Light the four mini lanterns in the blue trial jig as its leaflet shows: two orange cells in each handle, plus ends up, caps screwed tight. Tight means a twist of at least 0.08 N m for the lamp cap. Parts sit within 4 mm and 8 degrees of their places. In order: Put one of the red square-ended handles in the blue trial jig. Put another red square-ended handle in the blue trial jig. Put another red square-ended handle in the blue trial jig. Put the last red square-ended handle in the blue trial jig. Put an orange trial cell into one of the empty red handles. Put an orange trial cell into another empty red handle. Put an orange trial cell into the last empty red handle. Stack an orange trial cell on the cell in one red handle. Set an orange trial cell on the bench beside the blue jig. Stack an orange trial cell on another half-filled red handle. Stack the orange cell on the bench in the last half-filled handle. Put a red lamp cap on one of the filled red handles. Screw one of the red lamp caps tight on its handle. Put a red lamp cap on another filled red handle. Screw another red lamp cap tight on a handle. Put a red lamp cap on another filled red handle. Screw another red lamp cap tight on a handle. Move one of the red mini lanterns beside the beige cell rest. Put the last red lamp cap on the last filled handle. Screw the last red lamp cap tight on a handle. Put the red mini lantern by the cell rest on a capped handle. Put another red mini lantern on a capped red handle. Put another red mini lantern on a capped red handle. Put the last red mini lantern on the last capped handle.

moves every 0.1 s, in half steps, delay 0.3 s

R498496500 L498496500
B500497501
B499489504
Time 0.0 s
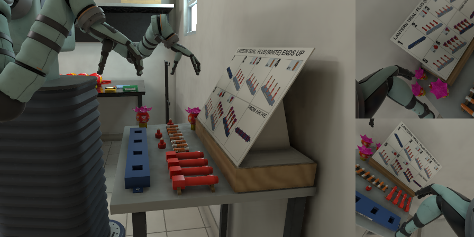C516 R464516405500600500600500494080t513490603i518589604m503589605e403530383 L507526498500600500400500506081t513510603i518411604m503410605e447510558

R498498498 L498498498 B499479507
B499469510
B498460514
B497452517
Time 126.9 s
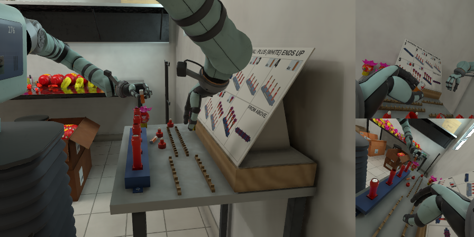C516 R507546392476597497489500599030t513518605i518560605m504561605e476468326 L467542465532518407406514470011t513472604i517448605m503449606e371508524

L498502498498498502500
Lt500496499i500502500m500501500
hold
L496496498500500498500
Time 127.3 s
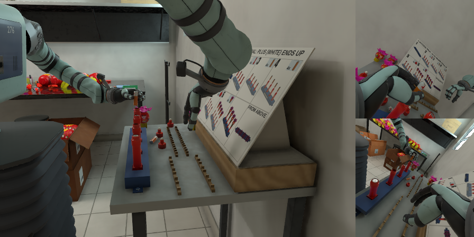C516 R507546392476597497489500599030t513518605i518560605m504561605e476468326 L463544464541502409409502459010t513473604i518449605m503450605e362517520

L498500498503500492500
L500502498503500488500
L500502500503500488500
L498502498503500492500
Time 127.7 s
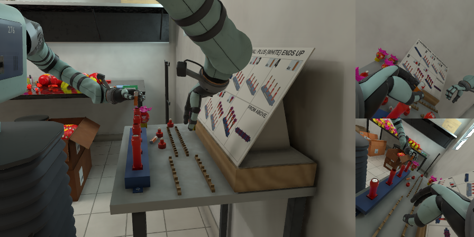C516 R507546392476597497489500599030t513518605i518560605m504561605e476468326 L463544464542502409409501458011t513472604i518449605m503450605e362517520

L498504498500500496500
L498506498
L498506498
L498508498
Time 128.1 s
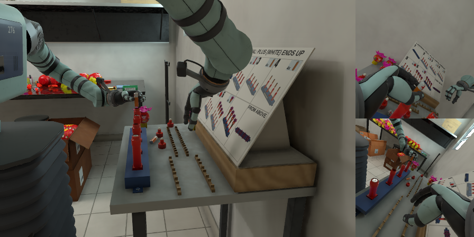C516 R507546392476597497489500599030t513518605i518560605m504561605e476468326 L463546464542501409409509458011t513472604i518449605m503450605e362520519

L498508498
L500504498
L500500498
Lt499496499
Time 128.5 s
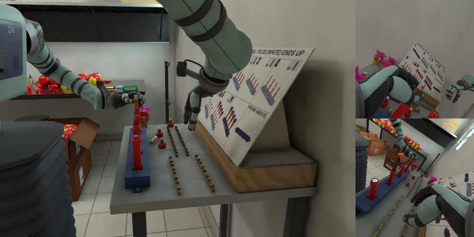C516 R507546392476597497489500599030t513518605i518560605m504561605e476468326 L463548464542500409410509458011t513472604i518449605m503450605e363521518

hold
hold
L498500500
L498504500498500502500t500497499
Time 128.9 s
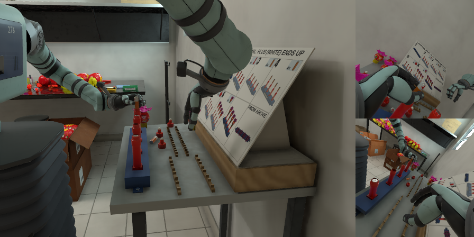C516 R507546392476597497489500599030t513518605i518560605m504561605e476468326 L463549464542500409410509458011t513472604i518449605m503450605e363522518

L498502498t500499500i500501500m500501500
L498500498t500501500i500499500m500499500
Lt500501500i500498500m500498500
Lt500502500i500497500m500498500
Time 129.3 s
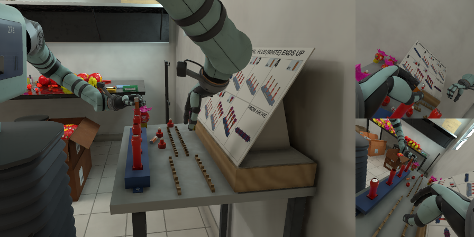C516 R507546392476597497489500599030t513518605i518560605m504561605e476468326 L463550465542500409409508458011t513472604i518449605m503450605e363522518

Lt500503500i500497500m500497500
Lt500506500i500494500m500493500
hold
hold
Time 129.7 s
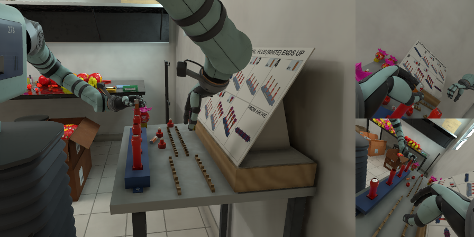C516 R507546392476597497489500599030t513518605i518560605m504561605e476468326 L463550465542500409409508458014t512474604i518447605m503448605e363522518

hold
L496496500
L493492509
L490488517502500500500
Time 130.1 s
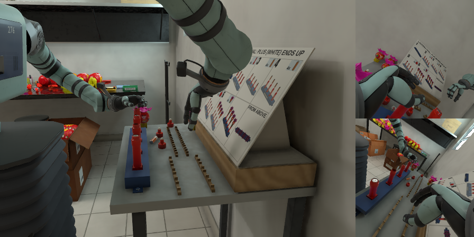C516 R507546392476597497489500599030t513518605i518560605m504561605e476468326 L463550465542500409409508458025t512479604i518442605m503442605e363522518

L495486514508502503500
L501486506516504505500t500498500i500503500m501503500
L516486495529506509500t501496499i500503499m501502499
L530486483543508514500t500498500i500502500m500502500
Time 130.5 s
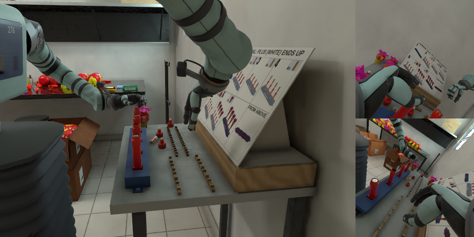C516 R507546392476597497489500599030t513518605i518560605m504561605e476468326 L462549467542500409409508458026t512480604i518441605m503441605e363519519

L539490473553512517500t500498500i500502500m500501500
L541496469557516515500t500498500i500502500m500501500
L539502469559518513500t501500500i500501500
L535510471559520513500t500501500i500499500
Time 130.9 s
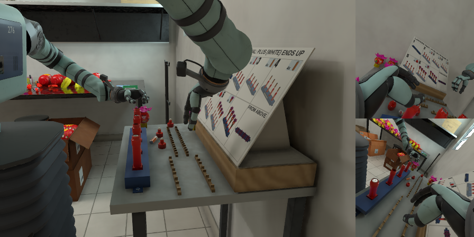C516 R507546392476597497489500599030t513518605i518560605m504561605e476468326 L466548466537523410407510465021t513477604i518444605m504443605e367512523

L532516477559522513500
L530520481557524513500
L526524482557528515500
L524526482557532517500
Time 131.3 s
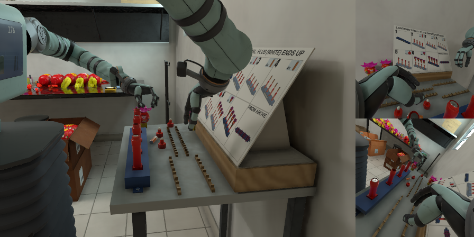C516 R507546392476597497489500599030t513518605i518560605m504561605e476468326 L475551460520563425402511483020t513477604i518445605m504444605e383503526

L519528488557534519500
L515532493554536521500
L508538497548532520500
L502542498540526520500
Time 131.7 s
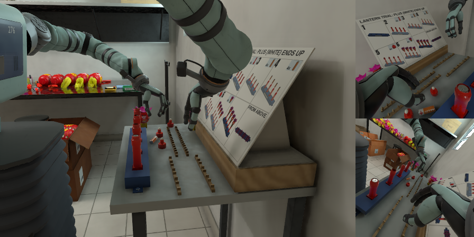C516 R507546392476597497489500599030t513518605i518560605m504561605e476468326 L480558458498590457400501507021t513477604i518444605m504444605e403498524

L498538500527516512500
L494528499512508505500
L494514499
L498502500502500500500
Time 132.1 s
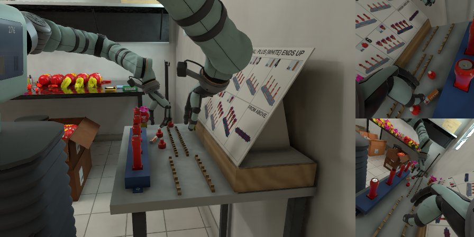C516 R507546392476597497489500599030t513518605i518560605m504561605e476468326 L482568459477597494406479527021t513477604i518444605m504444605e419500518

L498498498
hold
L498498498
L496504502498496500500
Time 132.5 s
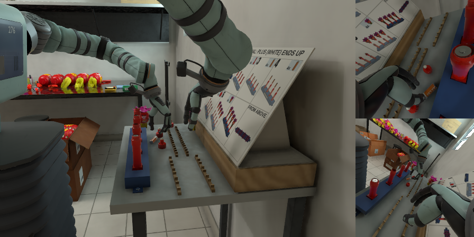C516 R507546392476597497489500599030t513518605i518560605m504561605e476468326 L481572459474597501408475530021t513477604i518444605m504444605e421502516

L494510503498492500500
L492516503500492498500
L492520501
L492518499500498500500
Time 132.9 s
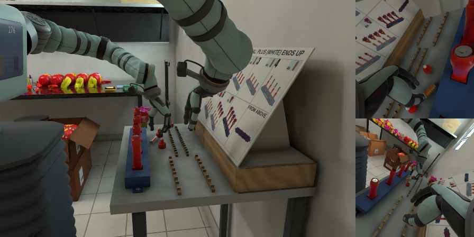C516 R507546392476597497489500599030t513518605i518560605m504561605e476468326 L481573459474597500407475528021t513477604i518444605m504444605e421503516

L494516499t500498500i500503500m500502500
L494512497t500496500i500505500m500504500
L494506497m500504500
Lt500497500i500505500m500504500
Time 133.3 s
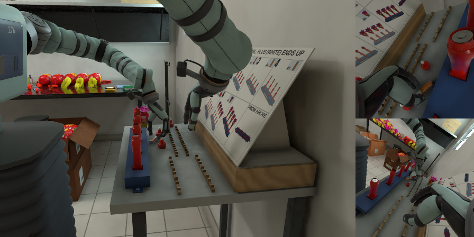C516 R507546392476597497489500599030t513518605i518560605m504561605e476468326 L480578460474597499406475525021t513477604i518444605m504444605e419505516

L498498500t500497500i500505500m500504500
Lt500497500i500505500m500504500
Lt500501500i500501500m500505500
L498498498t499500500i500502499m500501500
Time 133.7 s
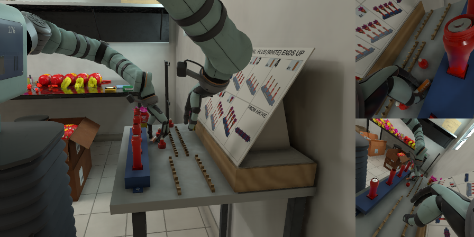C516 R507546392476597497489500599030t513518605i518560605m504561605e476468326 L479580460474597499406475525013t513474604i518449605m504448605e419507516

Lt500495499i500504499
hold
hold
L504498498500502498500
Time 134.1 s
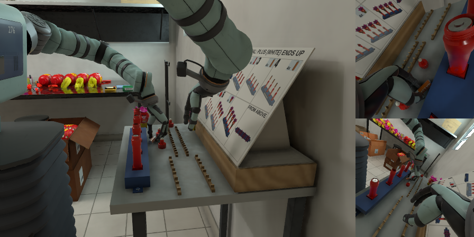C516 R507546392476597497489500599030t513518605i518560605m504561605e476468326 L479580460474597499406475525011t513475605i518452606m504452605e419507516

L508498499498506496500
L510498499499512492500
L512500499499518488500
L514500497497526484500
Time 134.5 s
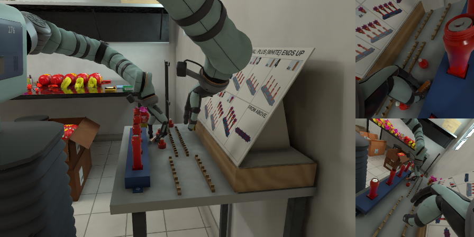C516 R507546392476597497489500599030t513518605i518560605m504561605e476468326 L480580460475597499406476525010t513474605i518452606m504451605e419507516

L512500497496530482500
L510502499498530480500
L506504501498530480500
L504504500497526484500
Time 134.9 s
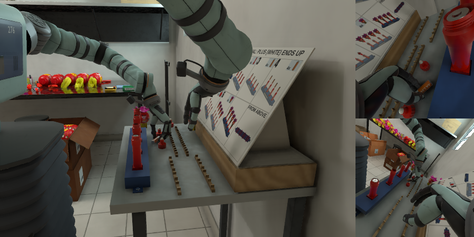C516 R507546392476597497489500599030t513518605i518560605m504561605e476468326 L483580459483599500409484539010t513474605i518453606m504451605e419507516

L502504500497520488500t501496499i500502499
L500504500499512492500t500499500i500501500
L498504500t500501500i500499500m500499500
Lm500498500
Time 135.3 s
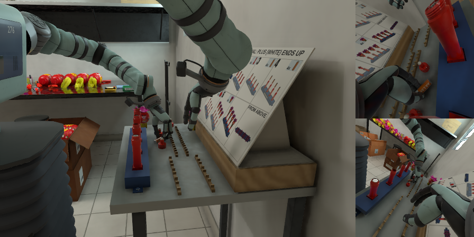C516 R507546391476597497489500599030t513518605i518560605m504561605e476468326 L485580459497600501418497558010t513474605i518452606m504451605e416508517

Lt500502500i500499500m500497500
Lt500502500i500497500m500497500
Lt500505500i500495500m500495500
Li500495500
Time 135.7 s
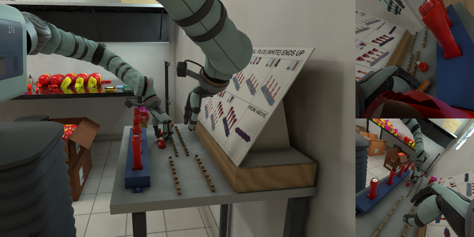C516 R507546392476597497489500599030t513518605i518560605m504561605e476468326 L486581459500600500422500562012t513476605i518451606m504450605e416508517

Lt500505500i500495500m500495501
Lt500504500m500494501
L498498498
L495498493m500494501
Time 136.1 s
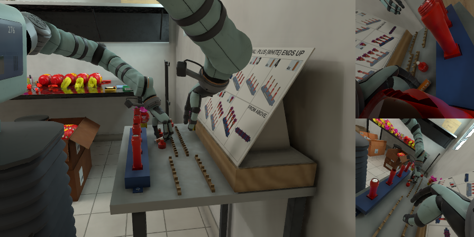C516 R507546392476597497489500599030t513518605i518560605m504561605e476468326 L485581460501600500422500562018t513478605i518448606m504448604e415508518

L493496489
L493496489t500497500i499499500
L495496492t500495499i499502499m500501500
Lt500494499i500503499m500503499
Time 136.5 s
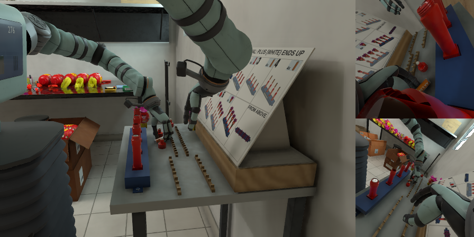C516 R507546392476597497489500599030t513518605i518560605m504561605e476468326 L485581459501600500421500562024t513481605i518445606m504445605e415508518

L496498498
hold
Lt500501500i500498500m500499500
L498496498t500499500i499500500m499500500
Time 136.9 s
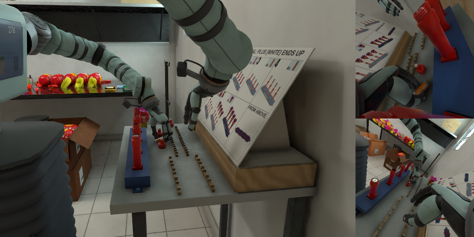C516 R507546392476597497489500599030t513518605i518560605m504561605e476468326 L484581458500600500422500562021t513478604i517446605m504443605e415509518

hold
Lt500498501i500503501m500504501
L496498498t500497501
Lt500497500i501504500m500504500
L496498498t500495500i500506500m500505500
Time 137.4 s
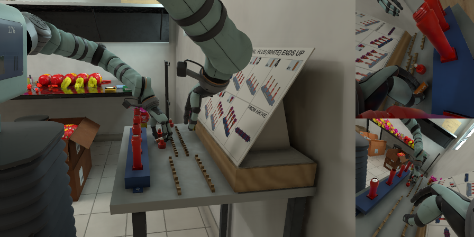C516 R507546392476597497489500599030t513518605i518560605m504561605e476468326 L484581458500600500422500562018t513476604i517447605m503444605e415509518

Lt500495500i500506500m500505500
Lt500499500i500500499m500505500
Lt500496498i500503498m500501499
Lt501495498i500503498
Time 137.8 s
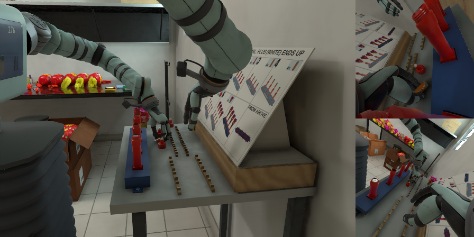C516 R507546392476597497489500599030t513518605i518560605m504561605e476468326 L484581458500600500421500562012t513474605i518450606m503449605e415509518

hold
hold
L498502498
L498504498
